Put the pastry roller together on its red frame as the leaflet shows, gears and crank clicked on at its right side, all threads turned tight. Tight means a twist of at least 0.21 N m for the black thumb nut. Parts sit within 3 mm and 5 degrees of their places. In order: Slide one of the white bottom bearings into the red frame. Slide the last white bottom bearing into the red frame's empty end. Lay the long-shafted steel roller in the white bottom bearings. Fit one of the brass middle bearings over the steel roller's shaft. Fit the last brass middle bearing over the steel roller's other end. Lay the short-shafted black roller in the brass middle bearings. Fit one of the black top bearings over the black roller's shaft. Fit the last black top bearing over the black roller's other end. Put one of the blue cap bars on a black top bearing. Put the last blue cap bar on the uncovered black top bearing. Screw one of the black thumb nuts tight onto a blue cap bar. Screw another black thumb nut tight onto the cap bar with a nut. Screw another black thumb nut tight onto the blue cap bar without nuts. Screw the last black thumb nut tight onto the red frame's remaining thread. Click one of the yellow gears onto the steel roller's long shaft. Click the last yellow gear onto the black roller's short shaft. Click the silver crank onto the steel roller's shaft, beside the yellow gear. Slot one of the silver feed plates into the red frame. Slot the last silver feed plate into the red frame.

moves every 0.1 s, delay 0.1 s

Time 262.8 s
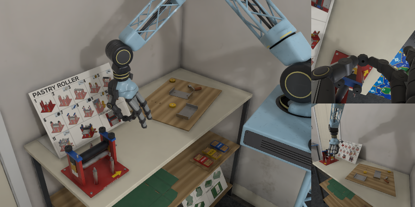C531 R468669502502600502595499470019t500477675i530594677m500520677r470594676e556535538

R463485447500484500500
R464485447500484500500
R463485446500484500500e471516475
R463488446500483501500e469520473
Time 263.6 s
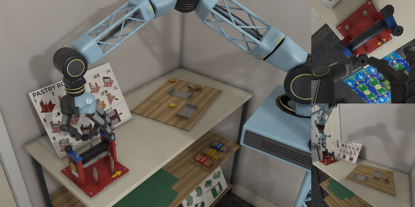C531 R437661458502600503598498518019t500477675i530594677m500520677r470594676e529551516

R489520483
R496515495500498501500
R500509501
hold
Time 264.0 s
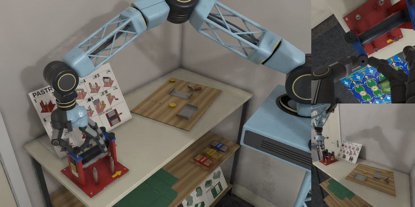C531 R432668452501600504597498525019t500477675i530594677m500520677r470594676e522558509

hold
R500500500500500501500
R500500500
hold
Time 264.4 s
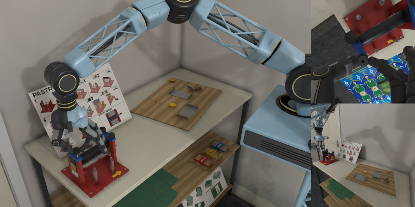C531 R432668452500600504597499525019t500477675i530594677m500520677r470594676e522558509

R501503500
R500508500501500499500
R499512500
R499512499501500499500
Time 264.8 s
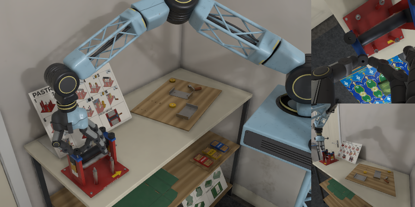C531 R432670452501600504597498525019t500477675i530594677m500520677r470594676e522559508

R500509500
hold
hold
hold
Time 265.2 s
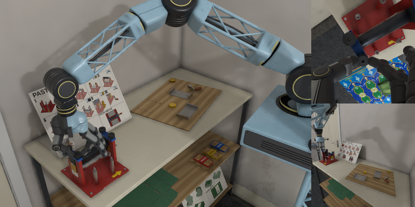C531 R432672452501600505597497525019t500477675i530594677m500520677r470594676e521561507

R500501501500508500500
R500501501500518500500t500519492m500470486e501497498
R500501500500530500500t500518493m500472487
R500501501500539500500t500517494m500473488
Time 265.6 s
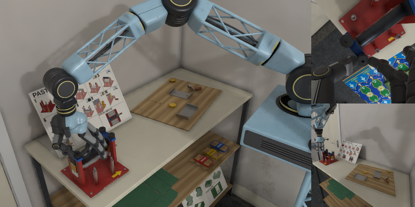C531 R432672452502600505600497508020t500477675i530594677m500520677r470594676e520560507

R500501501500545500500t500516494
R500501501500547500500m500474489
R500501501500548500500e503491492
R501501500500548500500m500475489
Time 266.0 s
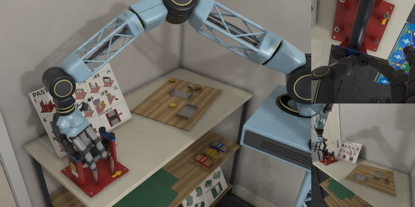C531 R432672452505600502584497445020t500477675i530594677m500520677r470594676e521557502

R501501501500548500500t500515494
R501501501500548500500
R501501501500548500500
R501501500500548500500
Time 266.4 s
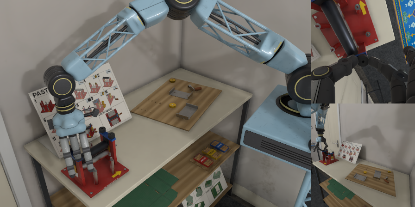C531 R432672452505600498528497404020t500477675i530594677m500520677r470594676e522553499

R501501500500548500500
R501501500500548499500
R501501500500548499500e505489488
R502501500500548500500
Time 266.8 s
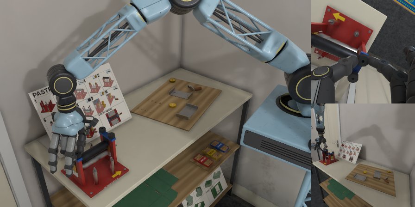C531 R432672452503600496459497409020t500477675i530594677m500520677r470594676e524548493

R502501500500548500500
R502502500500548500500
R502502500500547500500
R502501500500547500500
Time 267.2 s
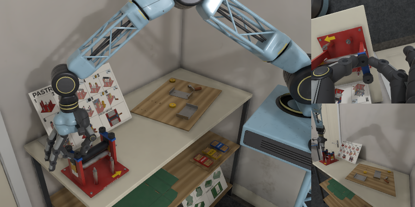C531 R432672452499600495410497457020t500477675i530594677m500520677r470594676e526544486

R502502500500548499500
R502502499500548499500
R501502499501548499500
R501502499501548500500
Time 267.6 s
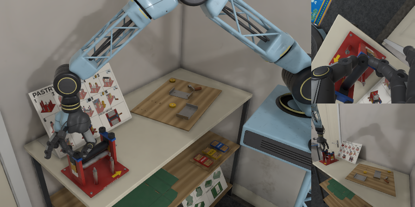C531 R432672452496600496403497525020t500477675i530594677m500520677r470594676e528539477

R501502499501548500500
R501502499500548500500
R501502500500548500500
R501502500500548500500
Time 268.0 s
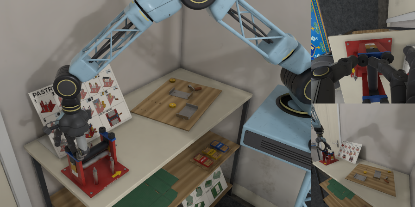C531 R432672452495600499443498582020t500477675i530594677m500520677r470594676e530538465

R501502500501548499500e502501476
R501502500501548499500
R501502500500547500500
R501502500500547500500m500476490
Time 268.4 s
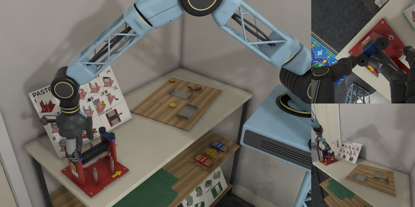C531 R432672452496600503509498600020t500477675i530594677m500520677r470594676e530538455

R501502500501548500500
R500502500501548500500
R501502500501548500500
R500502501500549500500
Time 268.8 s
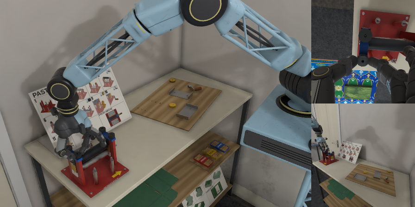C531 R432672452498600505571498570020t500477675i530594677m500520677r470594676e531541445

R500502501500547500500
R501502501500543500500t500515495m500478491
R501502501500534499500t500507498m500489497
R501502501501523499500t500500499m500500501e500510484
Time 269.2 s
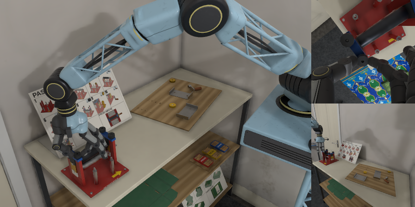C531 R432672451501600504599498512020t500476675i530594677m500520677r470594676e531545437

R501502502501512499500t500499500m500501500e501508485
R501503501500505500500
Rt500499500m500501499
Rt500499500i500504498m500502500r500504498
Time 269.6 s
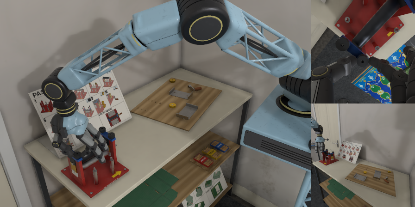C531 R432672452503600504600498495024t500474675i530594677m500521677r470594676e530548432

R500501500t500498500m500504500
R500500500500494500500t500498500m500503500e503499497
R500498500499487501500e504498495
R500497499498476501500i500513493m500502500r500511494
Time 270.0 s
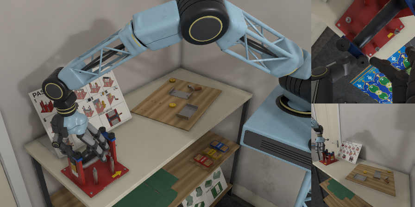C531 R432672452502600504600498501029t500472675i530598675m500524677r470597674e530548432

R500495499497465502500i500518489r500515492
R500496501497457501500i500518489m500502501r500520488
R500498501498453500500i500514489r500513492
R499500500498452500500i500510492r500511492
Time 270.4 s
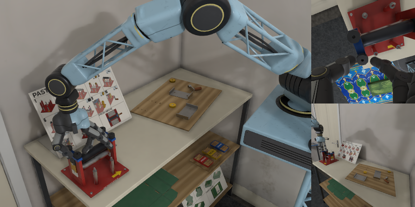C531 R432671452500600501586500551032t500472675i530616664m500526678r470615664e532544436

R500501500499452500500r500507494
R501500501499452500500t500499501i500504497
R501500500499452500500
R500501500500453500500
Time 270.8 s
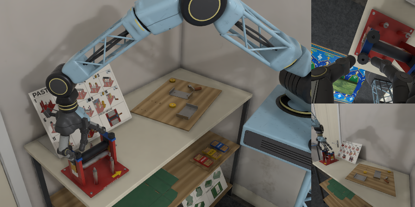C531 R432670452500600500532500595033t500471676i530625657m500527678r470624658e531541446

R500501500500453500500
R500501499499452500500
R500501501499452500500
R501501501499452500500
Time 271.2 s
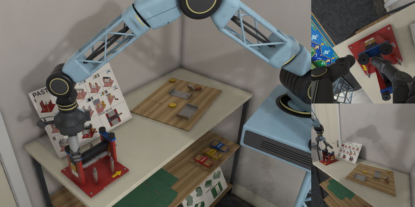C531 R432671451500600500463500593034t500470676i530625657m500527678r470624657e530540454

R501500500500451500500
R500501500500450500500
R500501500499450500500
R500501501499451500500
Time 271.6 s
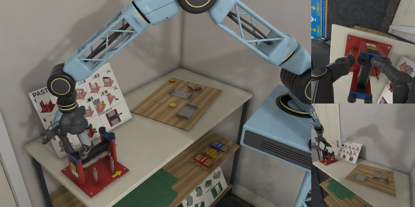C531 R432671452500600500411500545033t500470676i530625657m500527678r470624657e529539463

R501501501500451500500
R501501500500450500500
R500501500499450500500
R500501501499451500500
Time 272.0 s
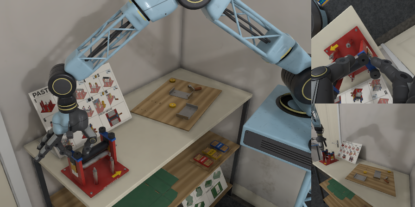C531 R432671452500600500404500474033t500470676i530625657m500527678r470624657e527540472

R500501501500452500500
R500501499500453500500
R500501500500453500500
R500501501500452500500
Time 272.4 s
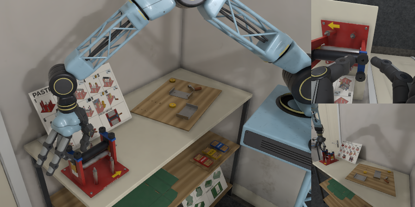C531 R432671452500600500443500417033t500470676i530625657m500527678r470624657e526542480

R501501500499452500500
R500501499499452500500
R500501501500453500500
R500501501500453500500
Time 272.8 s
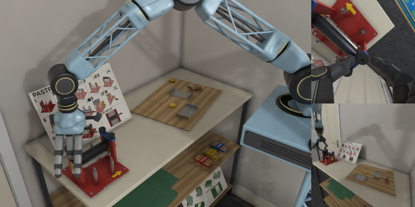C531 R432671452500600500511500401033t500470676i530625657m500527678r470624657e525545488

R500501500500452500500
R500501500500452500500
R500501500500452500500
R501502500500453500500
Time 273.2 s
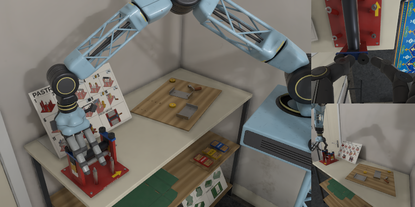C531 R432671452500600501572500431033t500470676i530625657m500527678r470624657e524548495

R500503500500453500500
R500503500499455500500
R500504500499458500500e497515520
R500504500500464500500t500504500m500496500
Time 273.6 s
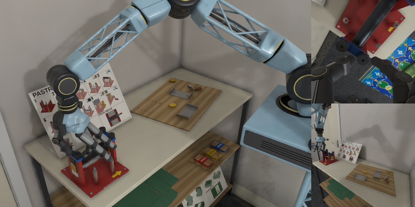C531 R432672452500600500600500491033t500470676i530625657m500527678r470624657e523553502

R500503500500475500500t500506500m500495500
R500501499500486500500t500506500m500495500
R501501500500494500500t500506500m500495500
Rt500506500m500499500
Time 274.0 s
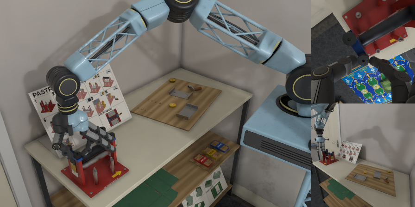C531 R432672452500600500597500524025t500475676i530625657m500523679r470624657e522557507

Rt500507497i500499501m500490496r500498502
Rt500513494i500495504m500479491r500493506
R501502501500504500500t500519492i500491507m500471487r500493506
R500501501500511500500i500492506m500473488r500492506
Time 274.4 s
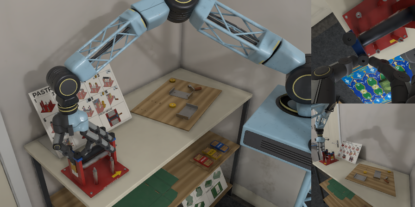C531 R432673452500600500597500524021t500477676i530621660m500521678r470621661e522557507

R500500501500522500500t500518493i500492506m500474489r500492506
R500500500500534500500t500517493i500492505r500492506
R500500500500542500500i500492505r500492505
R500500500500545500500i500492505r500492505
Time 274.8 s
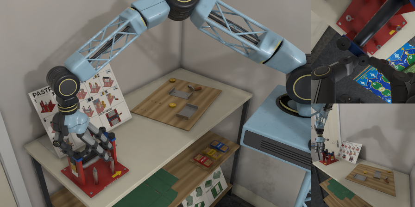C531 R432673452500600500599500487020t500477676i530611668m500521677r470611668e523555504

R501500500500546500500i500492505r500492505
R501500500500546500500i500492505m500475490r500492505
R501500500501547500500i500491504r500493504
R501500500501548500500
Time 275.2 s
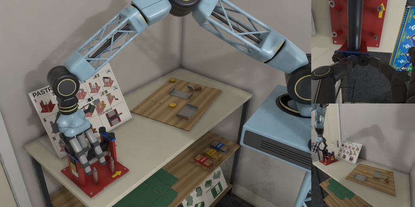C531 R432672452500600500569500428020t500478675i530601673m500521677r470602674e524550497

R501500500500548500500i500495502e503490485
R501500500500548500500
R501500500500548500500
R501500500500548500500
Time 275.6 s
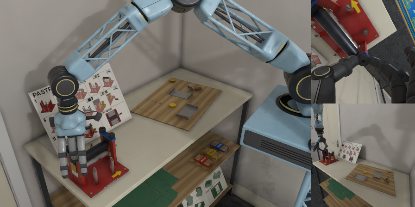C531 R432672452500600500506500400020t500478675i530595676m500521678r470599675e524546490

R501500499500547500500
R501500499500547500500
R501500499500548500500
R500500499500549499500
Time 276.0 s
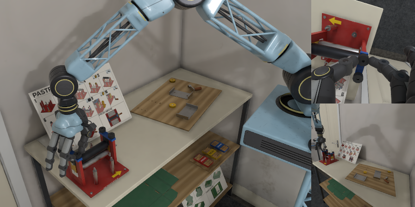C531 R432672452500600500440500420020t500478675i530595676m500521678r470599675e526543483

R500500499500549499500
R500500499501549500500
R500500499501550500500
R500500499500550500500
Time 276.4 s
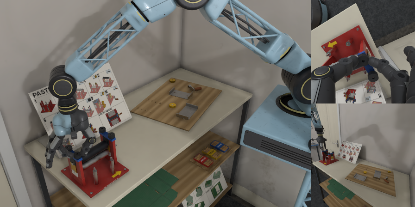C531 R432672452500600500402500479020t500478675i530595676m500521678r470599675e527541474

R500500499500550500500
R500500499500550500500
R500500499501550500500
R500500500501550500500
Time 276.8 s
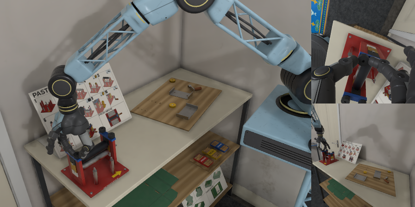C531 R432672452500600499414500550020t500477675i530595676m500521678r470599675e528540465

R500500500500549500500
R500500500500549500500
R500500500500550500500
R500500500500549500500
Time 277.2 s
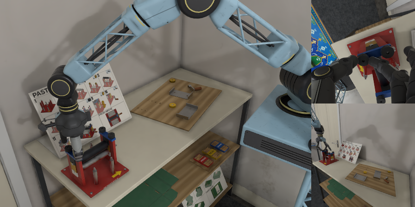C531 R432672452500600499469501595020t500478675i530595676m500521678r470599675e529540456

R500500500500548500500
R500500500501548500500
R500500500501548500500
R500500500500548500500
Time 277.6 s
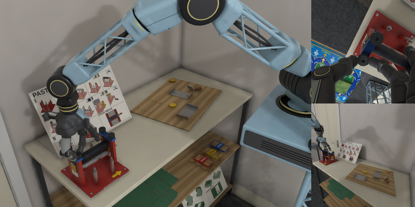C531 R432672451499600500539500592020t500478675i530595676m500521678r470599675e530541447

R500500501500548500500
R500500501500549500500
R500500501501547500500
R501500501501543500500
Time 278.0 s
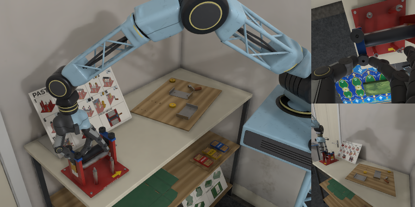C531 R432672451499600500589501545020t500478675i530595676m500521678r470599675e531544439

R501500500500536500500t500509497m500486495r500499500
R501500500500525500500t500501500m500499500r500499500
R501500501500514500500t500499500m500501500r500501500
R500500501500506500500r500501500
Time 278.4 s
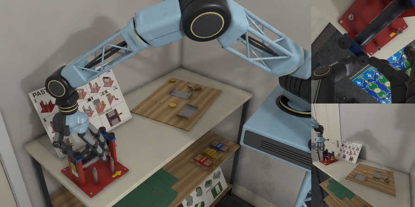C531 R432672451499600500600501500023t500476676i530595676m500522678r470597675e531546433

Rt500500499m500500499
Rt500499500m500501500
Rt500496500m500503500
R501501500500499500500t500496500m500504500
R501500500500494500500i500505498m500503500r500505497
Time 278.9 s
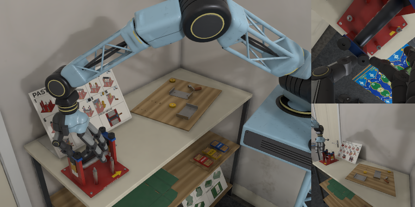C531 R432672452499600500600501497028t500474676i530595676m500525678r470599675e531547432

R501499500500486500500i500517491r500514492
R500498500500473500500t500499500i500520488r500515490
R500497500500462500500i500518488r500513491
R500497500500456500500i500514490r500506495
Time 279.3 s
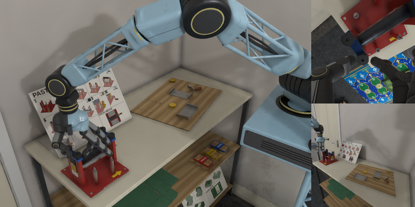C531 R432671452499600501597500526032t500471676i530612667m500527678r470612668e532545434

R501499500499454500500i500509493r500507494
R501501500499453500500i500505495r500508494
R500501500500452500500r500507495
R500500500500452500500i500503497r500506495
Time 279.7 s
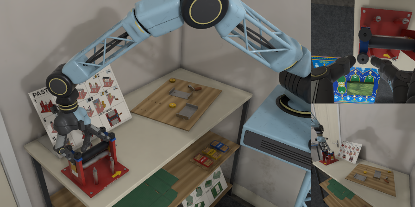C531 R432671452499600500559500581032t500471676i530620661m500527678r470615665e531542443

R500500500499452500500i500503497r500505495
R500501501499452500500i500503497r500507494
R500501500500452500500
R501501499500452500500i500503497r500503497
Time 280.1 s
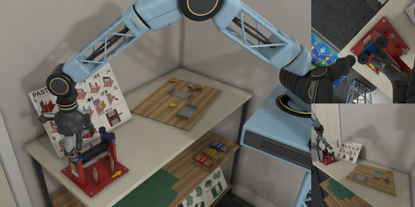C531 R432670452500600500492500600033t500471676i530618663m500527678r470623658e530540451

R501501500499451500500
R500501501499450500500
R500500501500450500500
R500500500500450500500
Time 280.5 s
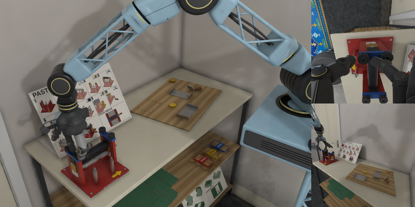C531 R432671452500600500428500569033t500471676i530616665m500527678r470624657e529539460

R500501500499451500500
R500501501499451500500i500506495
R501501501500450500500
R501501500500450500500
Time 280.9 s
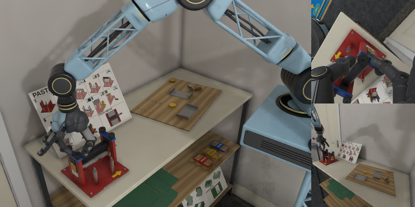C531 R432670452500600500400500504033t500471676i530617664m500527678r470624657e528540469

R501501500500451500500i500505496
R500501500500452500500i500505496
R500501500500452500500i500505496
R500501500499453500500i500504496
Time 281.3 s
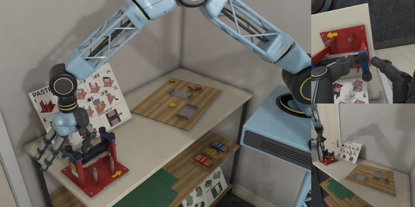C531 R432671451500600500422500437033t500471676i530622660m500527678r470624657e527541477

R500501501499453500500
R500501501500452500500i500503497
R500501500500452500500
R500501500500453500500
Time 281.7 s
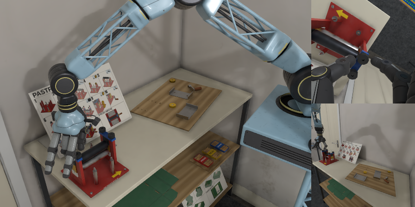C531 R432671452500600500482500402033t500471676i530621660m500527678r470624657e526543485

R500501500500453500500i500504496
R500501500500452500500i500504496
R500502500500452500500
R500501500500452500500i500503497
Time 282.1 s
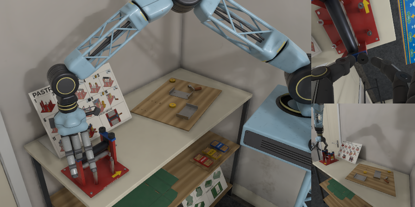C531 R432671452500600500549500413033t500471676i530622659m500527678r470624657e525547493

R501501501500453500500
R500502500500453500500
R500503500500453500500i500503497
R500503500500456500500
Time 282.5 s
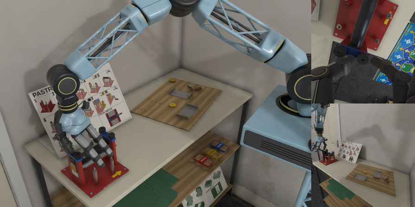C531 R432671452500600501594500465033t500471676i530621660m500527678r470624657e524551500

R500504500500459500500t500501500m500499500e497513517
R500503500500468500500t500504500m500496500e498511514
R500503501499478500500t500505500m500495500
R500502500500489500500t500505500m500495500
